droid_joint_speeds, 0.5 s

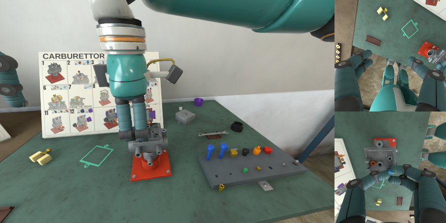R joints 82 28 -66 102 -102 96 86, 386 18 131, 1 0 -100, -100 -3 -1, 0, tips 0 -9 130, 12 9 130, -12 3 128. L joints 89 79 -71 125 -80 86 -4, 370 235 219, 1 0 -100, 34 -94 0, 80, tips 0 49 146, 12 -48 146, -12 -48 146. Torso joints 480. Base. Head -9 29. Camera 198 -14 281, 87 -13 -48, -15 -99 0

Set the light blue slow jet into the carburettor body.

[-0.07, -0.03, 0.09, -0.03, -0.05, 0.08, 1.97, 1.00, 0.000, 0.000, 0.000, 0.000, 0.000, 0.000, 0.000, 0.000, 0.000, 0.00, 0.00, 0.00, 0.00, 0.00, 0.00, 0.00, 0.36, 0.000, 0.000, 0.000, 0.000, 0.000, 0.000, 0.000, 0.000, 0.000, 0.000, 0.000, 0.000, 0.000, 0.00, 0.00]
